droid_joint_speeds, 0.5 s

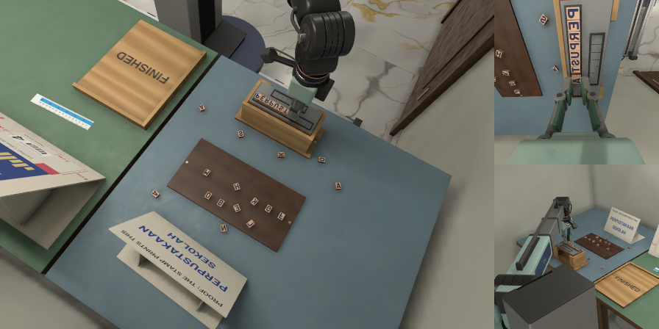R joints 49 89 154 135 0 -90 -49, 543 -564 120, 0 0 -100, 0 100 0, 15. Torso joints 644. Camera 603 -979 743, -13 36 -92, 86 50 7

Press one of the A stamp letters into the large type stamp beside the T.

[0.00, -0.05, 0.000, 0.000, 0.00, 0.05, 0.00, 1.00, 0.000]
